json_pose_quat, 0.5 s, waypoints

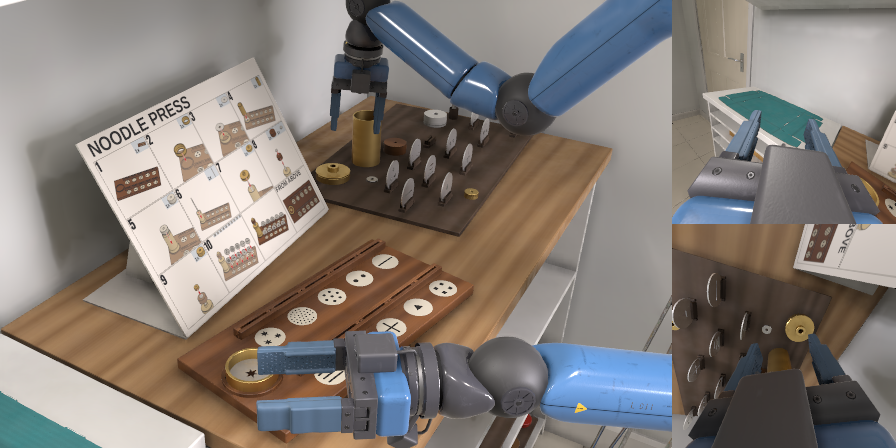R 577 -435 135, 7 -3 -100, 98 16 7, 67. L 533 336 191, 97 26 0, 26 -97 0, 63. Base. Camera 384 842 670, 15 -85 -50, -98 -18 1
{"right": {"position": [0.577, -0.435, 0.135], "rotation": [0.035, 0.646, 0.762, 0.013], "gripper": 0.067}, "left": {"position": [0.533, 0.336, 0.191], "rotation": [0.094, -0.700, -0.093, -0.702], "gripper": 0.063}, "base": [0.000, 0.000, 0.000]}

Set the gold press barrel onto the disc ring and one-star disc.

{"right": {"position": [0.571, -0.545, 0.132], "rotation": [0.001, 0.416, 0.910, 0.000], "gripper": 0.071}}
